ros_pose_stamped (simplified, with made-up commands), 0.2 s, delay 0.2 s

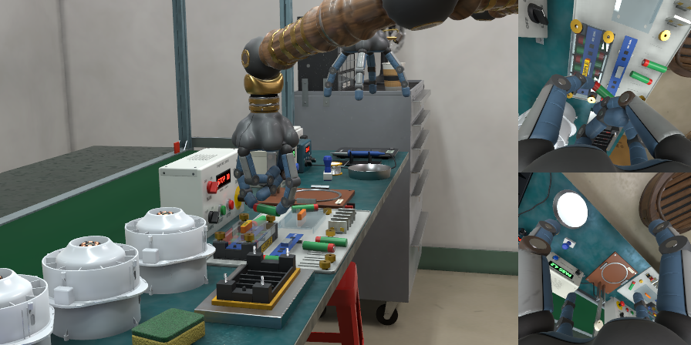R 621 -348 276, 0 0 -100, 0 100 0, 195, tips 0 -110 179, 109 0 179, 0 109 179, -109 0 179. L 700 328 109, 0 0 -100, -46 -89 0, 0, tips 0 -15 156, 40 0 180, 0 25 112, -40 0 180. Base. Camera 272 1627 426, 32 -93 -18, -95 -32 -3
right_pose: {position: {x: 0.6213, y: -0.3484, z: 0.2757}, orientation: {x: 0.000, y: -1.000, z: 0.000, w: 0.000}}
right_gripper: {position: 0.1954}
right_thumb: {thumb_x: 0.0000, thumb_y: -0.1096, thumb_z: 0.1789}
right_index: {index_x: 0.1094, index_y: 0.0000, index_z: 0.1790}
right_middle: {middle_x: 0.0000, middle_y: 0.1094, middle_z: 0.1790}
right_ring: {ring_x: -0.1094, ring_y: 0.0000, ring_z: 0.1790}
left_pose: {position: {x: 0.7001, y: 0.3277, z: 0.1093}, orientation: {x: -0.972, y: 0.237, z: -0.002, w: 0.000}}
left_gripper: {position: 0.0000}
left_thumb: {thumb_x: 0.0000, thumb_y: -0.0148, thumb_z: 0.1564}
left_index: {index_x: 0.0396, index_y: 0.0001, index_z: 0.1799}
left_middle: {middle_x: 0.0000, middle_y: 0.0247, middle_z: 0.1122}
left_ring: {ring_x: -0.0396, ring_y: 0.0001, ring_z: 0.1799}
base: {forward: 0.0000, left: 0.0000, turn_left: 0.000}

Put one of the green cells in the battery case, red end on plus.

right_pose: {position: {x: 0.6215, y: -0.3483, z: 0.2751}, orientation: {x: 0.000, y: -1.000, z: -0.001, w: 0.001}}
left_pose: {position: {x: 0.6767, y: 0.4238, z: 0.1087}, orientation: {x: -0.990, y: 0.139, z: -0.001, w: 0.000}}
left_thumb: {thumb_x: 0.0000, thumb_y: -0.0166, thumb_z: 0.1544}
left_index: {index_x: 0.0239, index_y: 0.0001, index_z: 0.1740}
left_middle: {middle_x: 0.0000, middle_y: 0.0257, middle_z: 0.1136}
left_ring: {ring_x: -0.0247, ring_y: 0.0001, ring_z: 0.1741}
base: {forward: 0.0000, left: -0.0001, turn_left: 0.000}
